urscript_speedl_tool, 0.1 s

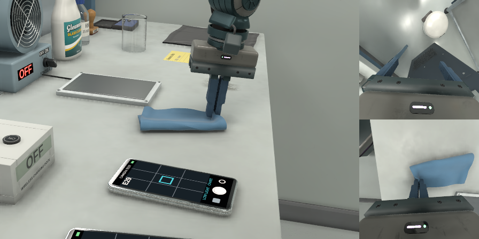R 82 291 703, -7 100 -1, -100 -7 -6, 3. L 250 218 -271, 0 100 0, 58 0 -82, 110. Camera 314, 3 41 91, 100 -7 0

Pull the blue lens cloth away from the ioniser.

speedl(in_tool([0.028, -0.008, -0.042, 0.00, -0.69, -0.13]), a=5) # right
rq_move(254) # right
speedl(in_tool([0.000, 0.000, 0.000, 0.00, 0.00, 0.00]), a=5) # left
rq_move(0) # left
